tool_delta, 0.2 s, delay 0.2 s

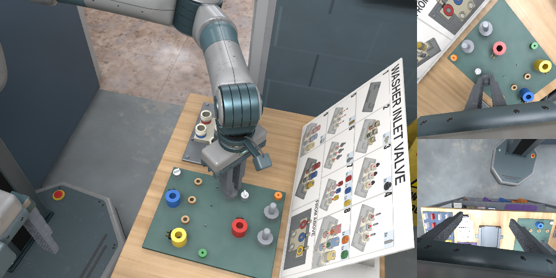R -256 538 172, 0 100 0, 36 0 93, 128. L 52 735 460, 0 100 0, -78 0 -63, 18. Camera 776, 0 78 63, 100 0 0

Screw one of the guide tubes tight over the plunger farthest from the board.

R500500500 L500500493500500500482
